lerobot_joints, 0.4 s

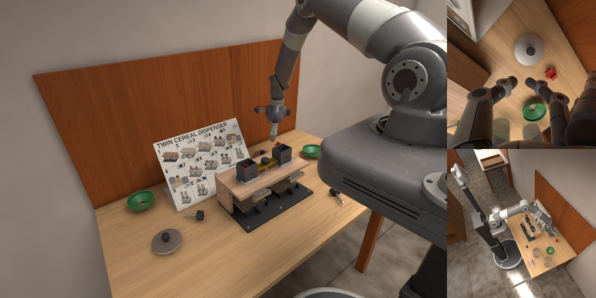R joints 17 60 -5 84 3 33 9, 680 -224 159, 15 -3 -99, 69 -72 12, 15, tips 0 -20 176, 30 125 157, 0 18 178, -30 124 157. Torso joints 920. Base. Camera -93 524 678, 76 -44 -48, -54 -84 -8
{"j1.pos": 16.9, "j2.pos": 59.9, "j3.pos": -4.9, "j4.pos": 83.9, "j5.pos": 2.7, "j6.pos": 32.7, "j7.pos": 9.2, "grip.pos": 10, "thumb_x.pos": 0.0, "thumb_y.pos": -20.1, "thumb_z.pos": 175.9, "index_x.pos": 30.3, "index_y.pos": 124.9, "index_z.pos": 156.7, "middle_x.pos": 0.0, "middle_y.pos": 17.9, "middle_z.pos": 178.4, "ring_x.pos": -30.3, "ring_y.pos": 124.4, "ring_z.pos": 157.4, "t1.pos": 920.3, "forward.pos": 0.0, "left.pos": 0.0, "turn_left.pos": 0.0}

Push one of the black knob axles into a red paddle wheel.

{"j1.pos": 17.9, "j2.pos": 72.5, "j3.pos": -12.1, "j4.pos": 64.7, "j5.pos": 11.2, "j6.pos": 38.8, "j7.pos": 28.1, "grip.pos": 10, "thumb_x.pos": 0.0, "thumb_y.pos": -19.9, "thumb_z.pos": 175.8, "index_x.pos": 30.3, "index_y.pos": 124.8, "index_z.pos": 156.8, "middle_x.pos": 0.0, "middle_y.pos": 18.0, "middle_z.pos": 178.3, "ring_x.pos": -30.3, "ring_y.pos": 123.5, "ring_z.pos": 157.5, "t1.pos": 920.2, "forward.pos": -0.1, "left.pos": 0.0, "turn_left.pos": 0.0}
